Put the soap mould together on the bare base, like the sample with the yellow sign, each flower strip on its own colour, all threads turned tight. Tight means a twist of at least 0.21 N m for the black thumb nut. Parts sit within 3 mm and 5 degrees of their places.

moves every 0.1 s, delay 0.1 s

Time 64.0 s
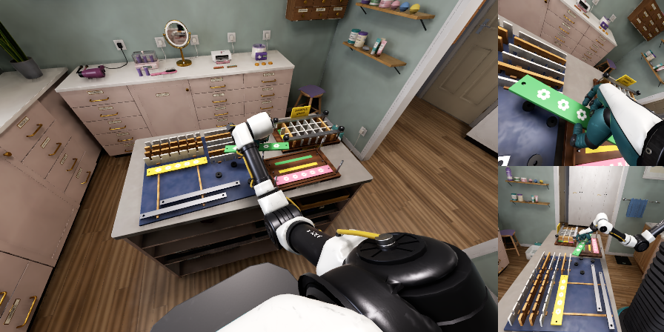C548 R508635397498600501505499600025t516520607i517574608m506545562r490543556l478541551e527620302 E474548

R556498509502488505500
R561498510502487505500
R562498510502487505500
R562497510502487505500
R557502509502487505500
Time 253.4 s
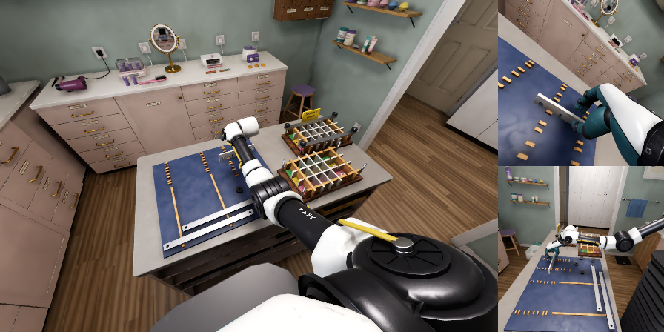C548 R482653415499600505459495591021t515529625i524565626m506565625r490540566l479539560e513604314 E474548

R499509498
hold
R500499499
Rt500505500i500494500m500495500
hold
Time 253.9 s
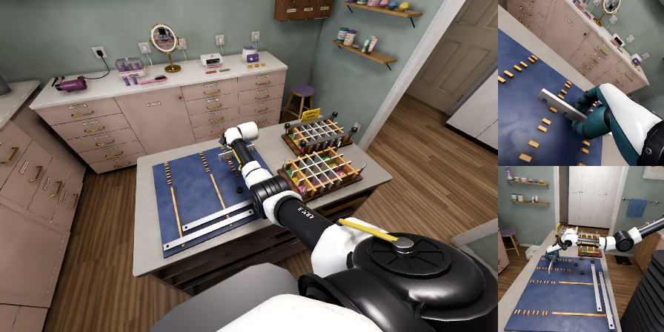C548 R481657415498600505458495591021t515529625i524564626m506565625r490540566l479539560e513604314 E474548

Rt500505500i500494500m500495500
Rt500505500i499493500m500495500
Rt500505500i500494500m500495500
Rt500505500i500493499m500495500
Rt500501500i500498499m500495500
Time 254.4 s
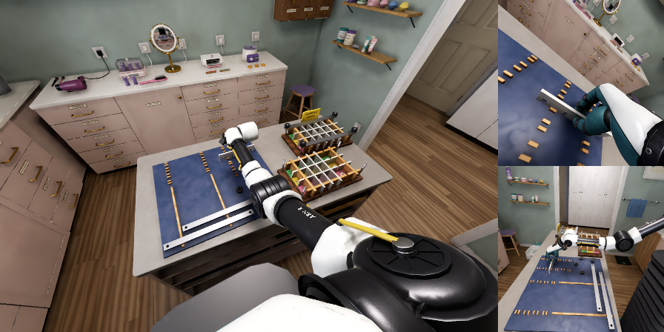C548 R481657416498600505458495591004t515536625i524555626m506556625r490540566l479539560e513604314 E474548

Rt500502499i499497499m500497500
Rt501509497i498495498m500498498r500500499l500500499
Rt501516495i498493498m500497497r500500497l500500497
Rt502519493i498491497m499494496l501500497
Rr500500497
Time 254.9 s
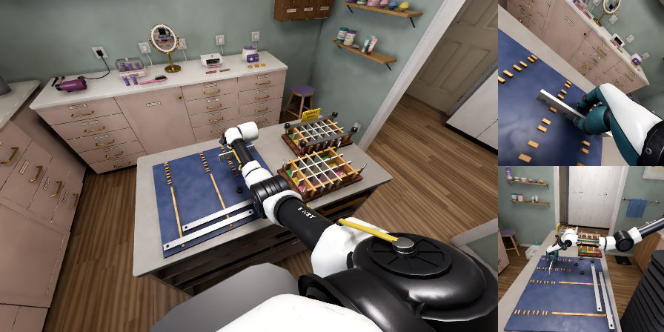C548 R482657416498600505459495591002t515538625i524554626m507555625r490540564l478539558e513603314 E474548

Rt502516494i498490496r500500497l501501498
Rl500500498
Rr500500497l500500498
Rt501516494r500500497l500500498
R500495498
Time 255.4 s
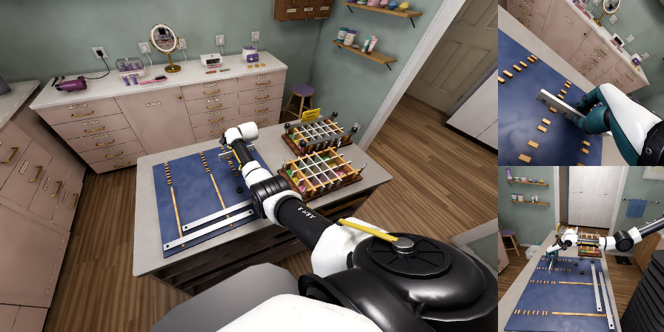C548 R482657416498600505459495591001t515538624i525554626m506555625r490540560l479540554e513604314 E474548

R500490498i497490496r500501497l500501498
R500483498
R499477498
R499470498r499501499l500501499
R499462499
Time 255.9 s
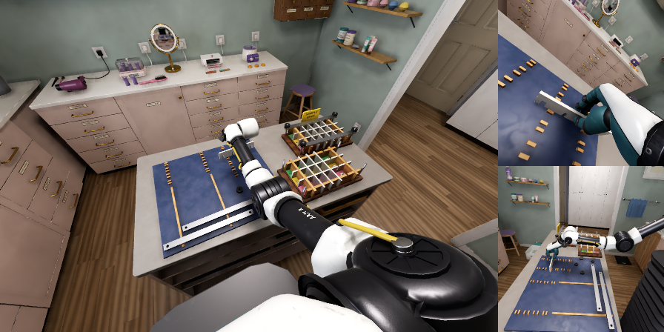C548 R482650415499600505459495591001t515538624i524553626m506555625r490541557l478541552e513604314 E474548

R499456499
R500456499r500502499l500500499
R500462498
R500470498
R499479499
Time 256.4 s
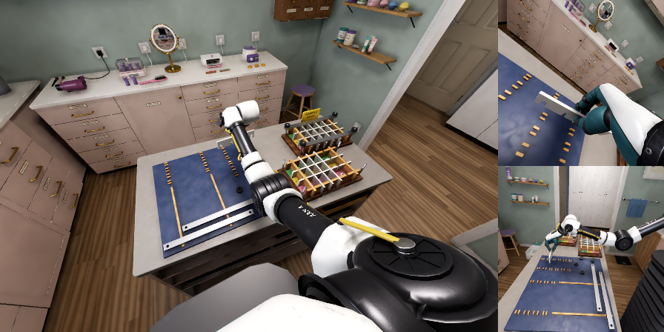C548 R481632415498600505459495591001t515538624i524553626m506555625r490543556l478542551e513602316 E474548

hold
hold
hold
R500498498
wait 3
R507498497500503500500
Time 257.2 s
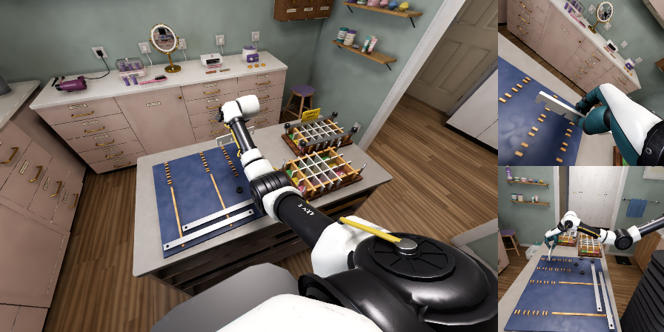C548 R481630415498600505458495591001t515538624i524553626m506555625r490543556l478542551e512601316 E474548

R516498495501506500500
R528498492501511500500
R536498490500515501500
R546498487500520501500
R553498486500523500500
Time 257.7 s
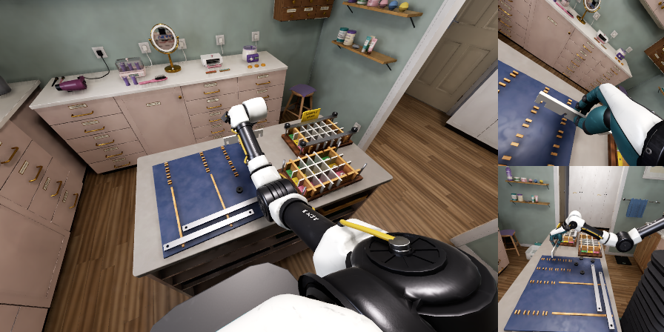C548 R495630412498600506477494597001t515538624i524553626m506555625r490543556l478542551e520608313 E474548

R558498485500525500500
R560498485500526500500
R560498484500525500500
R560498484500525499500
R560498484500525499500
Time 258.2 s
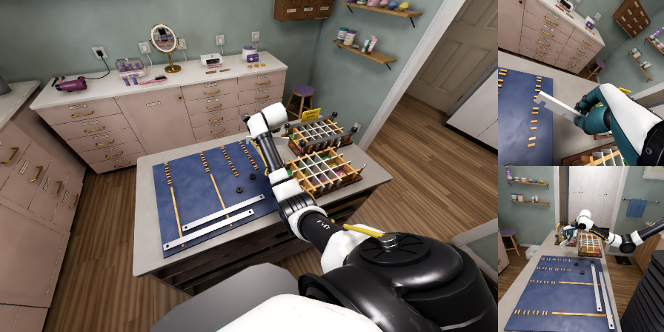C548 R523630406501600507518493598001t515538624i524553626m506555625r490543556l478542551e536616307 E474548

R560498485500526500500
R560498485500526500500
R559498485499526500500
R560498484499526500500
R560497484500525500500
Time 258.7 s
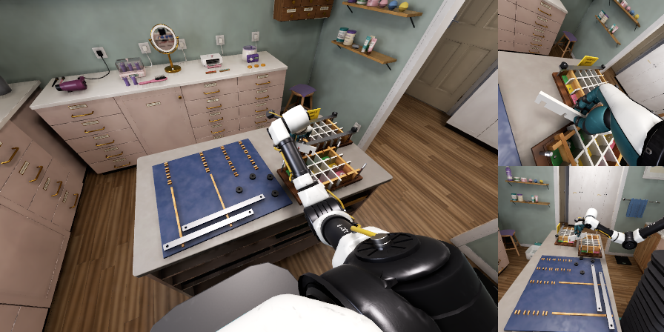C548 R552630400502600505557494582001t515538624i524553626m506555625r490543556l478542551e554616305 E474548

R560498484500525500500
R559497485500525500500
R559498485500526500500
R557498486500525500500
R550498487500521500500t503516495i497490496
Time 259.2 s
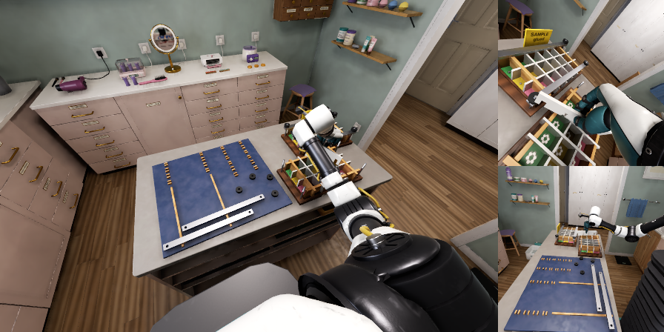C548 R580630394504600504585494552001t515538624i524553626m506555625r490543556l478542551e572609303 E474548

R541500489500518499500
R528509492500512499500
R516518495500508500500
R507523497
R502522498
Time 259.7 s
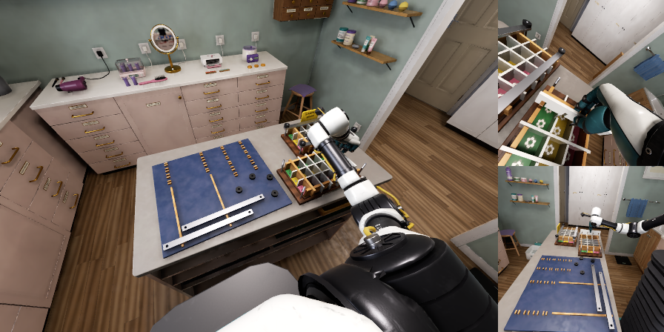C548 R593636391504600504594495535001t515538625i524553626m506555625r490543556l478542551e578607301 E474548

R499514499
R499505499500500499500
hold
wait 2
R499498500
R500498501499499501500
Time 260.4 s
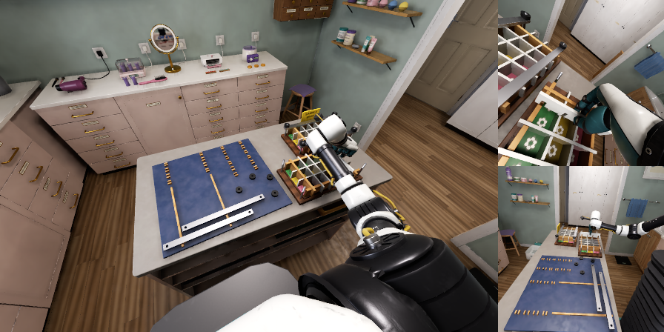C548 R593640391505600503594494535001t515538625i524553626m506555625r490543556l478542551e577608300 E474548

R501498502
R501498502499500501500
R500499501499500501500
hold
hold
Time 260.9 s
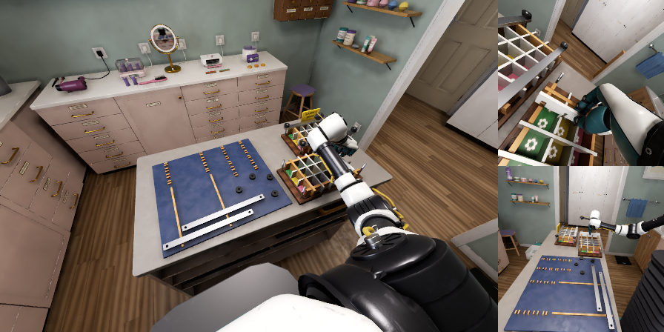C548 R594640392503600502593496536001t515538625i524553626m506555625r490543556l478542551e576608302 E474548

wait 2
R500498498500500501500
R500499498
R500502498
R499505499
R499508499
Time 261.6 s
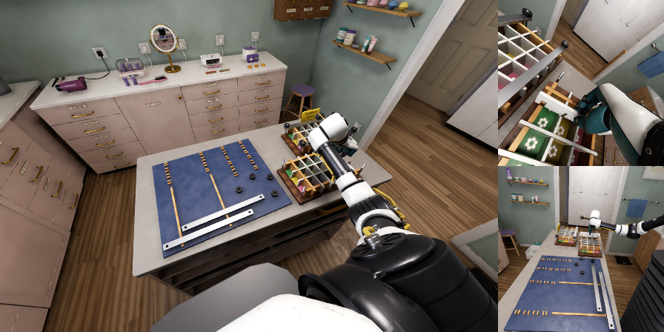C548 R594641392502600502593497536001t515538625i524553626m506555625r490543556l478542551e576608301 E474548

R499509499
R499508499
R499507499
hold
hold
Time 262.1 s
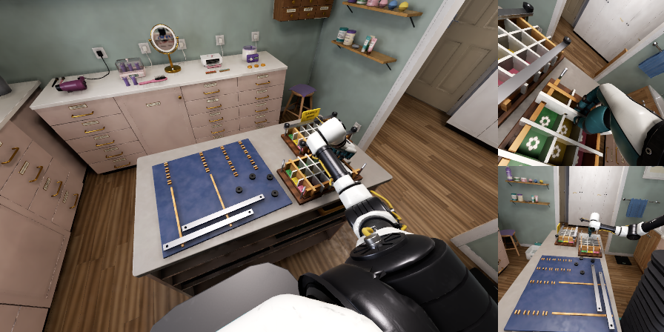C548 R594646392502600501593497536001t515538625i524553626m506555625r490543556l478542551e575609301 E474548

hold
R499500499500501498500
R499503499
R498504499
R498503499501500500500
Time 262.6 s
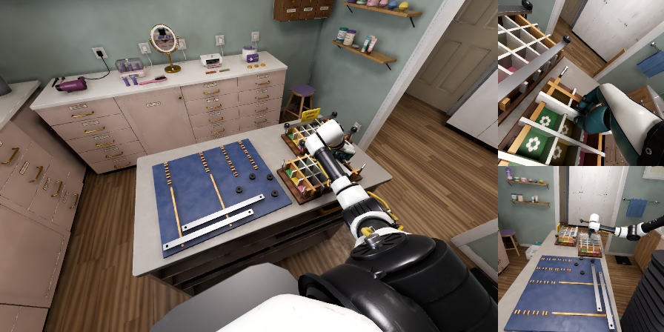C548 R594647392504600501594496535001t515538625i524553626m506555625r490543556l478542551e573610301 E474548

R500501499
R502502498
R501501498
R499502499
R498504499
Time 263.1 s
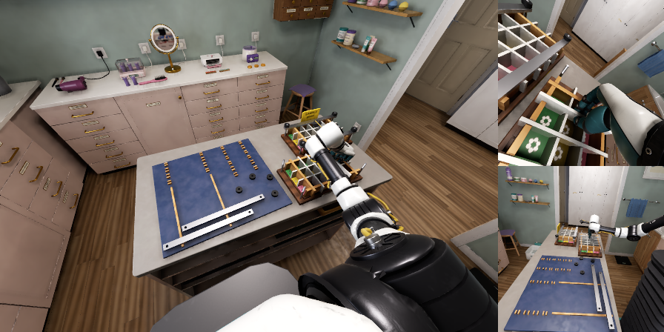C548 R594649392504600502594496535001t515538625i524553626m506555625r490543556l478542551e574610300 E474548

R499506499
R499507499
R499507499
R499506499
R499503499
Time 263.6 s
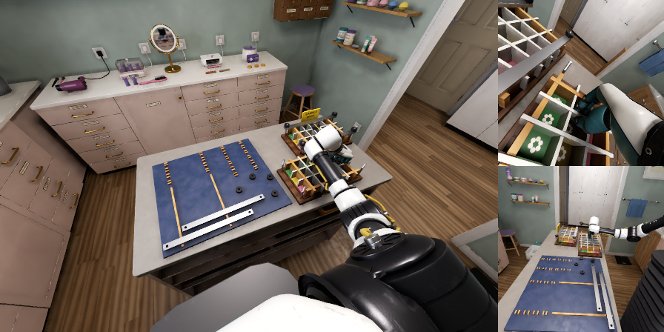C548 R594653392504600502594495535001t515538625i524553626m506555625r490543556l478542551e572611300 E474548

R499503499
hold
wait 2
R499500499t501508497i499495498m500497498
R499498499t501500500i500500501m500499500
R499498499t500498500i500502500m500502500
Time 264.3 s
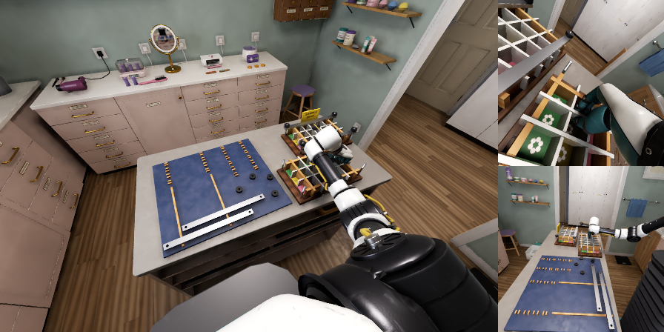C548 R594653392504600502594495535002t515537625i524553626m506555625r490543556l478542551e572611301 E474548

Rt500496500i500505500m500504500
Rt500492500i499506498m500510500r500499502l500499501
R498496498i499509498m500508500r500496504l501497503
R499488498t500496499i500508499m500504500r500499505l501498505
R499478499i500504500r500499503
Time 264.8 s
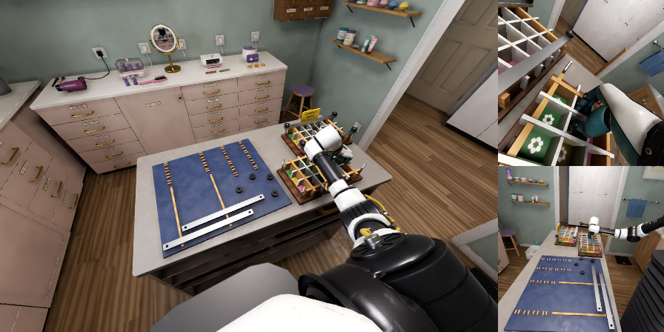C548 R594652391504600502594496535018t514529625i523561625m506564625r490541559l478539553e573611300 E474548

R500469499r500501505
R500464499t500501500l500500502
R499466499
R499471499r500500502l500500502
R499482499
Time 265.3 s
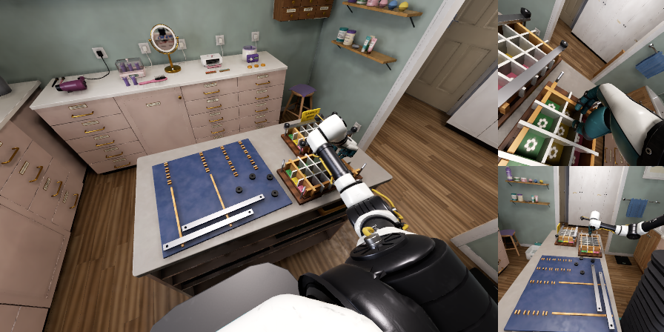C548 R594639392504600502594495535019t515530624i524564625m506564625r490541564l478539557e577607302 E474548

Rr500499501l501500502
Rr500499501
R499498499
hold
hold
B499499503
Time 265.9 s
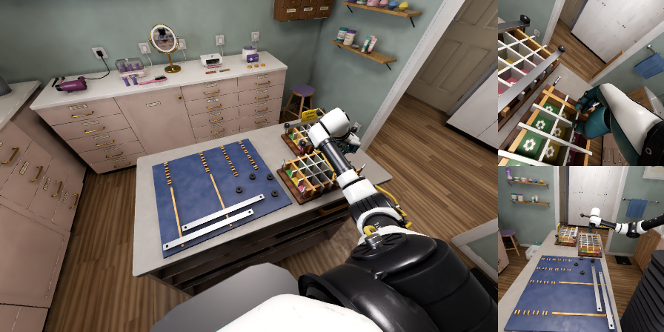C548 R594636392504600502594496535019t515530624i524564625m506564625r490540566l479539559e577606302 E474548

B495498511
B490495523
B485492536
B480490548
B476488558
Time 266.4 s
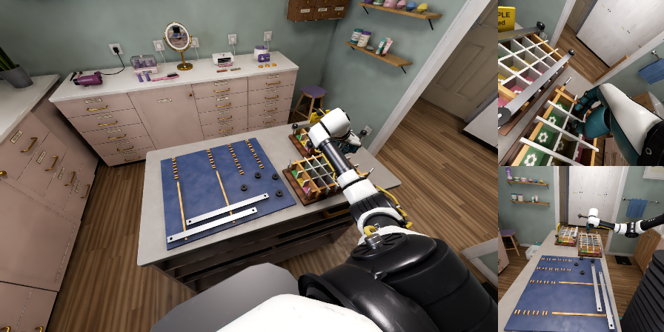C548 R595636391504600502594496535019t515530624i524564625m506564625r490540566l479539559e578606302 E474548

B472485567
B469483574
B467482579
B467481582
B467481581
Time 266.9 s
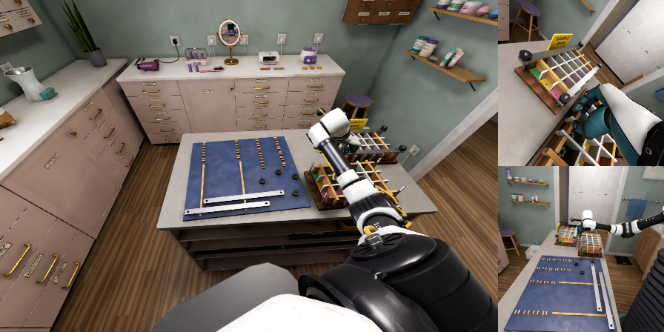C548 R594636392504600502594496535019t515530624i524564625m506564625r490540566l479539559e577606303 E474548

B467481580
B469482576
B472484570
B474486563
B478489553
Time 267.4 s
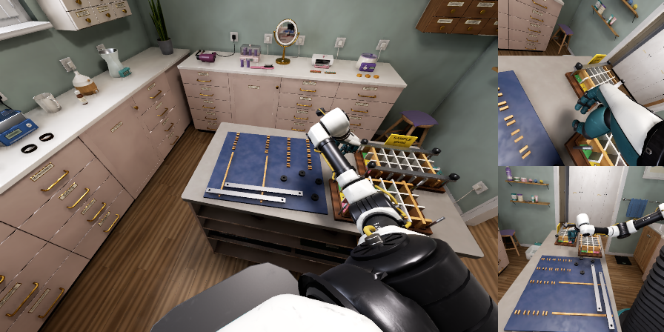C548 R594636392504600502594496535019t515530624i524564625m506564625r490540566l479539559e577606303 E474548

B483491542
B488494530
B493496517
hold
hold
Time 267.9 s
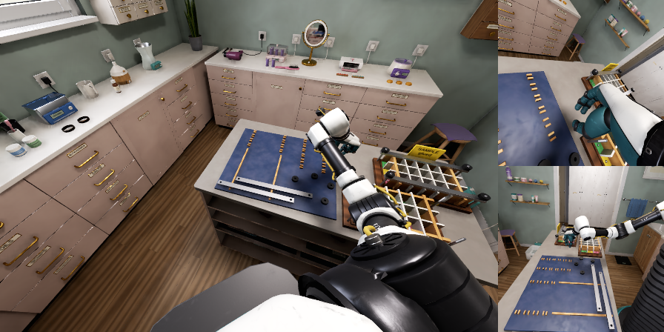C548 R594636392504600502594496535019t515530624i524564625m506564625r490540566l479539559e577606303 E474548

hold
hold
hold
hold
R492498496500497500500t500491500i500509500m501509500
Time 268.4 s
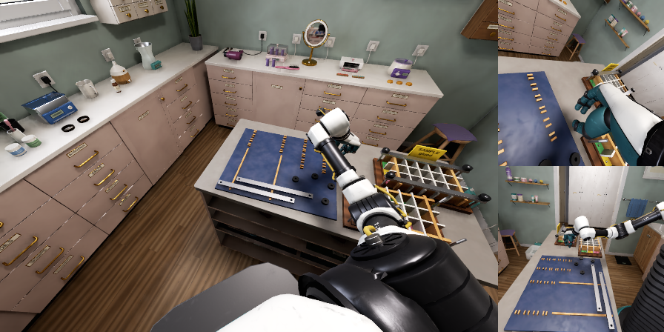C548 R594636392504600502594496535019t515530624i524564625m506564625r490540566l479539559e577606302 E474548

R482498493500494500500
R470499488500489500500
R462499485500486500500
R453499482500483500500
R447499480500480500500
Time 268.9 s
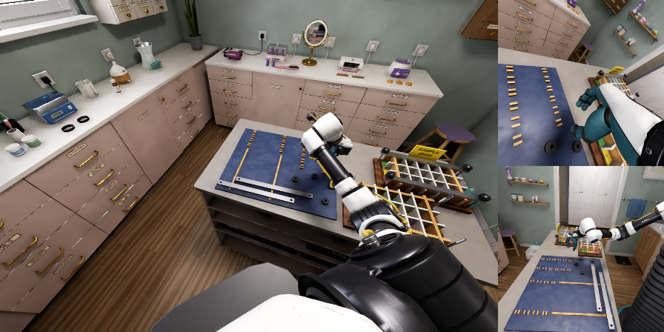C548 R580636386504600503586495551036t514521624i524573625m507573625r490540566l479539559e578611296 E474548

R443499478500479500500
R442499478499478500500
R441499478499478501500
R441500479499478501500
R441500478500478500500
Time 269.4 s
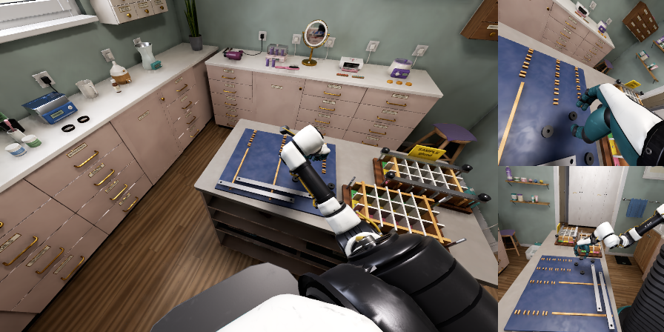C548 R554636376503600504563496578037t514521624i524573625m507573625r490540566l479539559e566622288 E474548

R442500478500478500500
R443499478500479500500
R445502480499480501500
R454511483500484500500
R467523488500488500500
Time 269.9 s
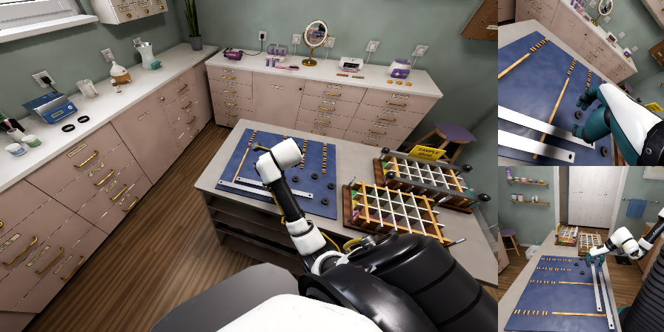C548 R528637366502600504534496594037t514521624i524573625m507573625r490540566l479539559e543632277 E474548

R481535492500493500500
R492540497500496501500
R498536499
R500528499
R499515499500500500500
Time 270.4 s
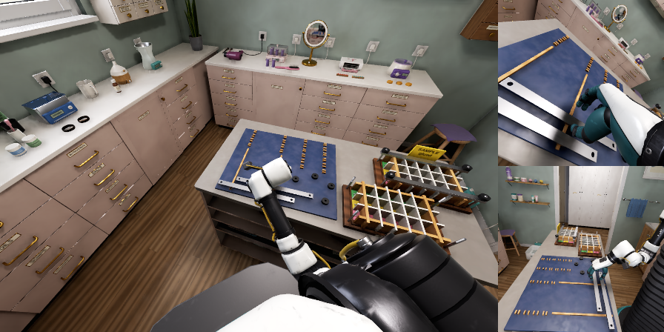C548 R523654365501600504527496596037t514521624i524573625m507573625r490540566l479539559e540634268 E474548

hold
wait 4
R499499500
hold
R499499500
hold
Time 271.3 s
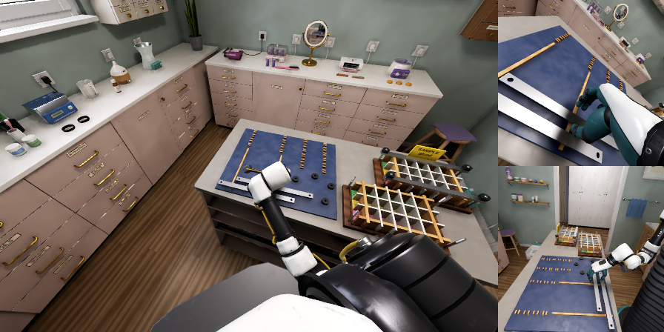C548 R523656365501600504527496596037t514521624i524573625m507573625r490540566l479539559e540634267 E474548

hold
R500503500t501502500
R501508501t501507500i500498500m499498500r500500499l500500499
R501511501t500502500i500499500m499500500r499500500l500500501
R500509501t500505499i500497500m500497500r500500499l500500499
R499508500t500501500i500499500m500499500r500500501l500500501
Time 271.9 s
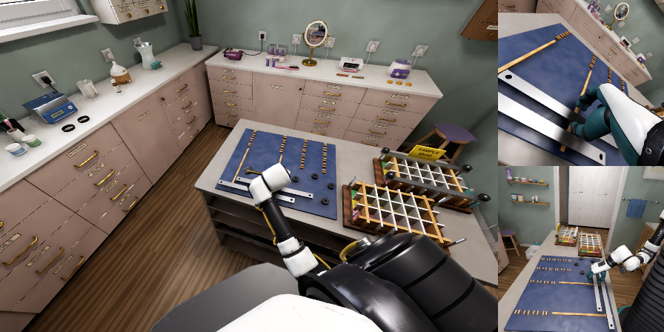C548 R524660365501600504527496596031t515526624i524571625m506572625r490540566l479539559e541634267 E474548

R499507499t500505499i500498499m500497499r500500499l500500499
R499504499t500499500i500499500m500500501r500500501l500500501
Rt500504499i500498500m500498500r500500499l500500499
Rt501507499i500497500m500497499r500500497l501500497
Rt501506499m500497499l501501497
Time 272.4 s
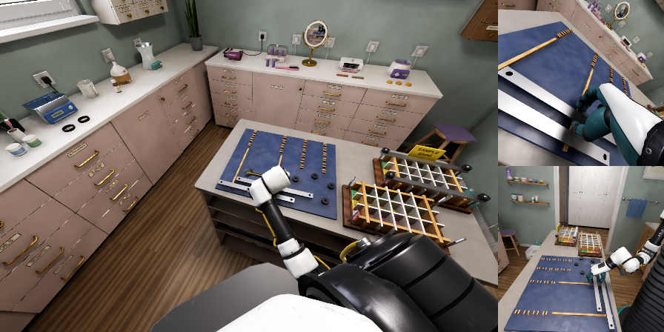C548 R524661365501600504527496596026t515528623i523568625m506568625r490540565l478539558e541635267 E474548

Rt501509498i500497499m500497499r500500497l501501497
Rt501507498i500497499r500500497l501501498
Rt500508498i499496499m500497499l500500498
Rr500500497l500500498
Rl500500498
Rm500497500r500501497l500501498
Rl500501498
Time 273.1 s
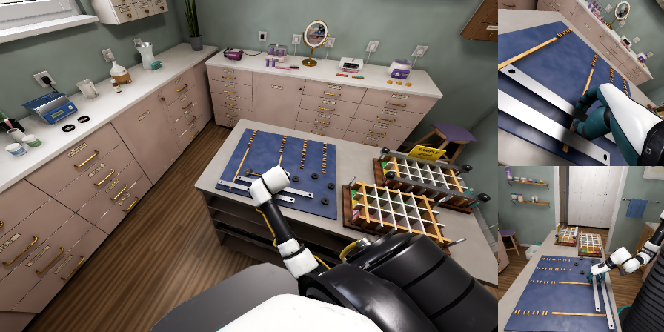C548 R524661365501600504527496596019t515532623i523566624m506566624r490540559l479540553e541635266 E474548

Ri500496500r500501498
Rm500496499r500501499l500501499
R499497500t501508499
R499490500i500495499r500501499
R499480500t501509498m500495499r499501499
R499468500t501510497i499494498m500494498r499501499
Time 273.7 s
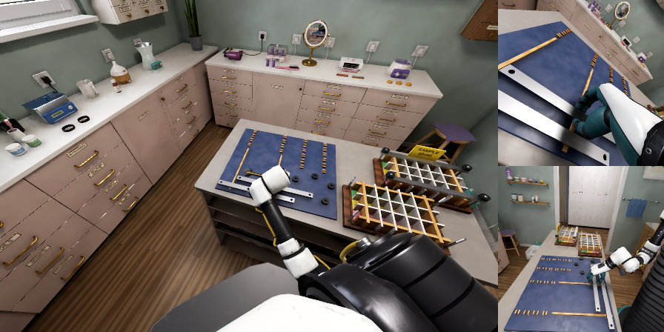C548 R524660365501600504527496596018t516532624i524565625m506565625r490542556l478542551e541634267 E474548

R499458499i499494499
R499450499
R499450499
R499459499
R499474499499500499500
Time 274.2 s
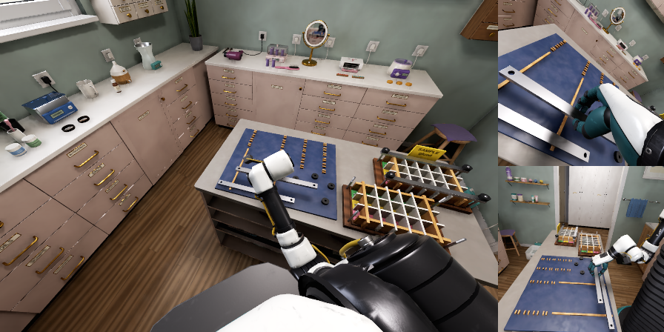C548 R524640365501600504527496596018t516532624i523565625m507565625r490542556l478542551e539633275 E474548

R499486499
hold
hold
hold
hold
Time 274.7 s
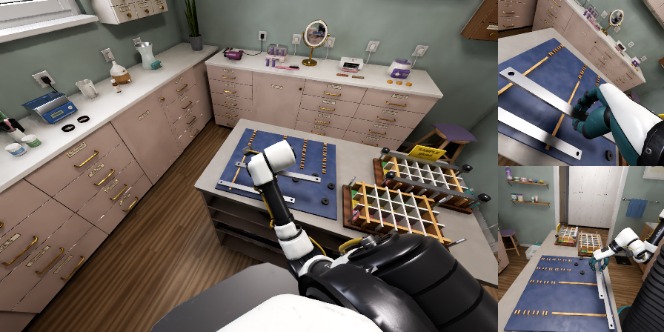C548 R524636365502600503527496596018t516532624i523565625m507565625r490542556l478542551e538632277 E474548

B499499499
B496495497
B491490493
B486484490
B481480486
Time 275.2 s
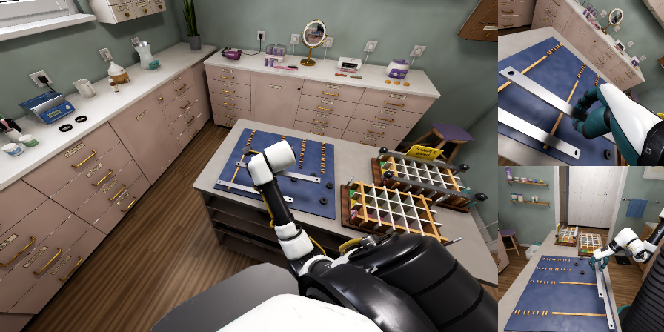C548 R525636365502600503527497596018t516532624i523565625m507565625r490542556l478542551e541632276 E474548

B477475483
B474472480
B471469478
B469467477
B468466476
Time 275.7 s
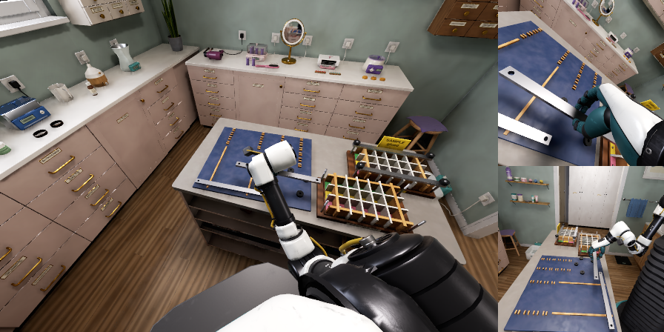C548 R524636365502600503527497596018t516532624i523565625m507565625r490542556l478542551e541632276 E474548

B468465476
B468466476
B470468477
B472470479
B475473481
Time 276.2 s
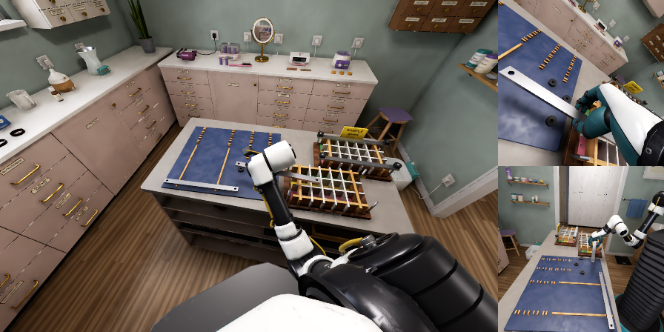C548 R523636365501600503527496596018t516532624i523565625m507565625r490542556l478542551e539632276 E474548

B479477484
B484482488
B488487491
B493492495
hold
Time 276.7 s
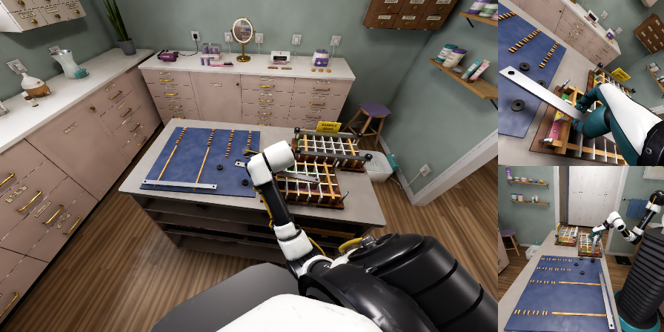C548 R523636365501600503527496596018t516532624i523565625m507565625r490542556l478542551e536632277 E474548

hold
hold
hold
hold
hold
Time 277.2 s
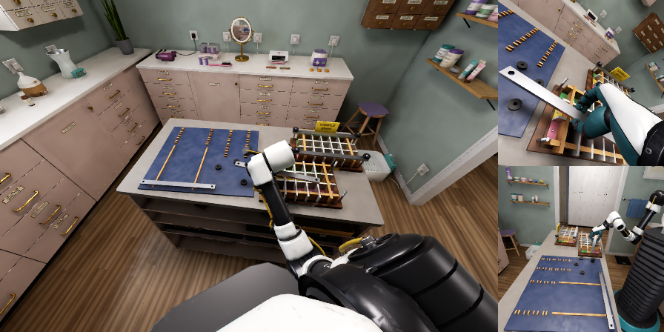C548 R524636365502600503527496596018t516532624i523565625m507565625r490542556l478542551e538632277 E474548

hold
hold
R498498499
hold
hold
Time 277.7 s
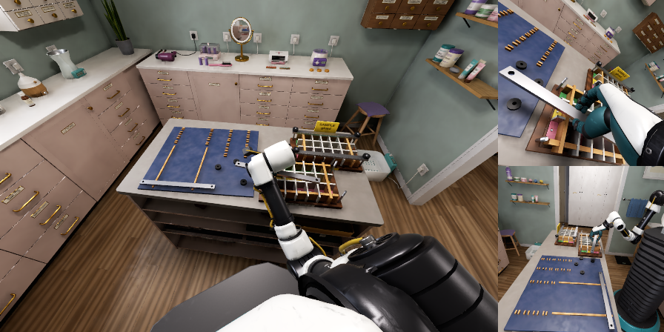C548 R524636365502600503527496596018t516532624i523565625m507565625r490542556l478542551e538632277 E474548

R507497505500499500500
R517496512500497500500
R530495521500495500500
R538494528500493500500
R544492533499492500500
